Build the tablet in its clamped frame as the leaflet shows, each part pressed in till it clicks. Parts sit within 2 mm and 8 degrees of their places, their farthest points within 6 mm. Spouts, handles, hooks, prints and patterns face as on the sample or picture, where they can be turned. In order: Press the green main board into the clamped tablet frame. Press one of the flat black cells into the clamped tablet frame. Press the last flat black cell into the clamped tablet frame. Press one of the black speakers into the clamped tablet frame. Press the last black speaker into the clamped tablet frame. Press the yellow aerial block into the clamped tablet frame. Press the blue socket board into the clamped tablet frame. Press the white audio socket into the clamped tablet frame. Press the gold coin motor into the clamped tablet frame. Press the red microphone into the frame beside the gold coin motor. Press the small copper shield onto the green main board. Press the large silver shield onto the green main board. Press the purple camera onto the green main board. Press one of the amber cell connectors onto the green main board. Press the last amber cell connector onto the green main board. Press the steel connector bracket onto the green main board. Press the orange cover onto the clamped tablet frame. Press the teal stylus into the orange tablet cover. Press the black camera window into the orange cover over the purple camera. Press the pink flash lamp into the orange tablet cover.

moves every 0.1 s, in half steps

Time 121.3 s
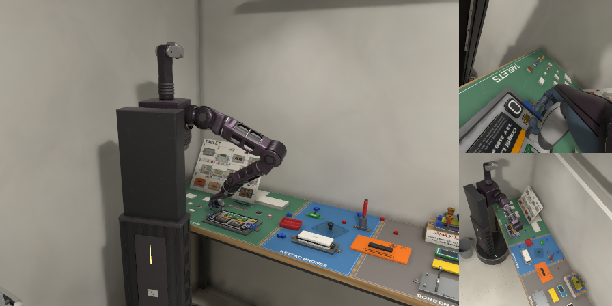C516 R488688649500600500416500554006t515527590i515553592m505537562r491534554l481534548e546602603

R480482513500484500500t500496500l501500501
R458482527500478500500
R433486540501476502500l500500501
R410490553500478503500
R394494562500482503500
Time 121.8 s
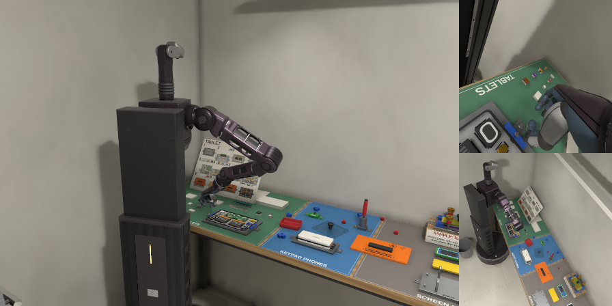C516 R477684655499600500408499539011t515523590i514556592m505537562r492534556l482534549e542613611

R389500568501490502500l500499501
R386504568
R388508567501506502500
R391510564501516502500
R403514558501522502500
